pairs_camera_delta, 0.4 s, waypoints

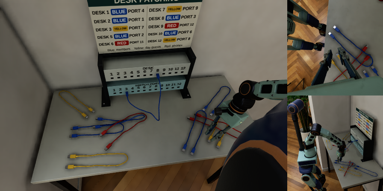R 318 181 793, -26 71 65, -48 -68 55, 26. Base. Camera 820, 2 -64 -77

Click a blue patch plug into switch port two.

position x=-55 y=+28 z=-7 rotation rx=-4.2 ry=-21.0 rz=-17.7 | base forward=+0 left=+0 turn_left=+0.0
